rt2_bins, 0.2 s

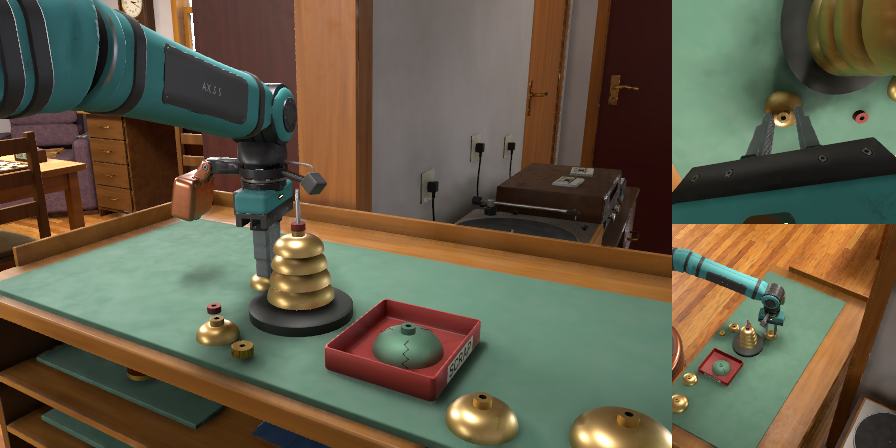R 801 131 42, 0 0 -100, -98 -22 0, 29. Camera 137 -337 341, 85 45 -28, 47 -89 -1

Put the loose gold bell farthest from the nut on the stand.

0 128 128 128 128 128 128 255
